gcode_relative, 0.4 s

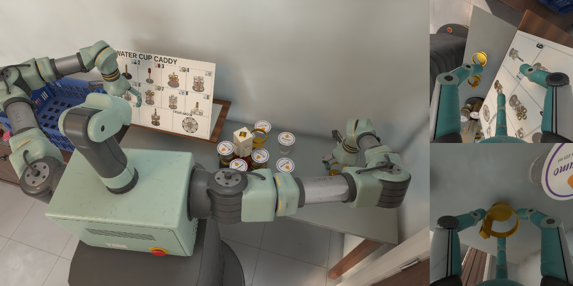R 370 -599 859, -1 0 -100, -10 -99 0, 60, tips 0 -39 146, 33 19 146, -32 19 146. L 485 228 1040, 0 0 -100, 73 68 0, 73, tips 0 45 147, 38 -22 146, -39 -22 147. Base. Camera -232 -266 1859, 56 13 -82, 12 -99 -7

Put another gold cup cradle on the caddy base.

T1 G91 G1 X3.0 Y78.7 Z49.5 A0.0 B-0.1 C-26.5 S44.8
T1 M100 (index) -0.8 -0.2 -0.9
T2 G91 G1 X0.0 Y0.0 Z0.0 A0.0 B0.0 C0.0 S73.6
